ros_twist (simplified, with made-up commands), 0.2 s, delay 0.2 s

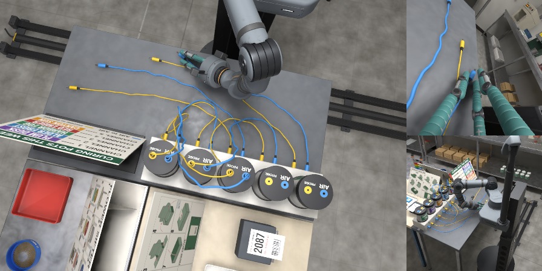R 263 -206 28, -46 -74 -49, -26 -42 87, 25. Base. Camera 769 -69 1058, -20 -1 -98, -19 98 3

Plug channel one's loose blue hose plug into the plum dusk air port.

twist: {linear: {x: -0.002, y: -0.006, z: -0.023}, angular: {x: 0.00, y: 0.00, z: 0.00}}
gripper: {position: 0.025}
cmd_vel: {linear: {x: 0.000, y: 0.000}, angular: {z: 0.00}}
